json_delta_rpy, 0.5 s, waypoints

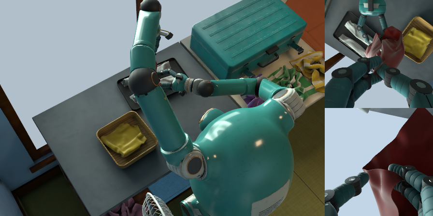R 503 53 1002, 81 55 -20, -56 83 1, 28, tips 0 -23 146, 12 22 146, -12 22 147. L 485 88 1236, 4 -5 -100, -56 83 -6, 0, tips 0 5 144, 12 -4 148, -12 0 145. Base. Camera -393 620 2466, 43 -29 -85, -53 -85 2

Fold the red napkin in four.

{"right": {"position": {"x": -3.3, "y": -0.1, "z": 3.9}, "thumb": {"thumb_x": 0.0, "thumb_y": -0.3, "thumb_z": 0.1}, "index": {"index_x": 0.0, "index_y": 0.3, "index_z": 0.1}, "middle": {"middle_x": 0.0, "middle_y": 0.4, "middle_z": 0.1}}, "left": {"position": {"x": -0.3, "y": -0.2, "z": 0.1}, "rotation": {"roll": 0.0, "pitch": 0.0, "yaw": 0.1}, "thumb": {"thumb_x": 0.0, "thumb_y": -24.1, "thumb_z": -14.7}, "index": {"index_x": 0.0, "index_y": 24.4, "index_z": -13.6}, "middle": {"middle_x": 0.0, "middle_y": 16.3, "middle_z": -9.4}}, "base": {"forward": -0.1, "left": 0.0, "turn_left": 0.0}}
